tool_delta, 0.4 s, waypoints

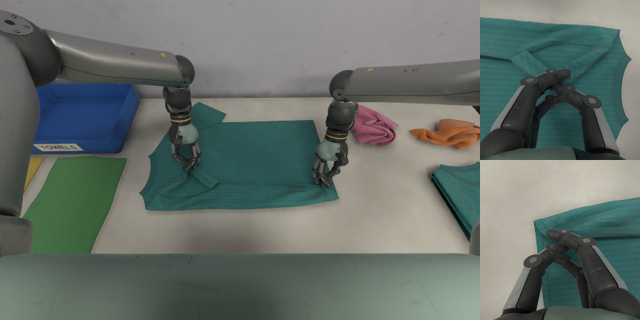R 287 599 296, -1 88 -48, -100 -1 0, 0, tips 0 7 141, 23 -11 141, 0 20 153, -23 -11 140. L -180 580 343, 0 87 -49, -100 0 -1, 0, tips 0 -2 141, 23 6 141, 0 -16 150, -23 5 141. Base. Head 0 58. Camera 651, 0 85 53, 100 0 0

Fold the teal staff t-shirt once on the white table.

R485500502500504500500t500514490i500501500m500467486r500500500 L472500504500500500500t500486491i500501499m500525490r500500500 B500500500
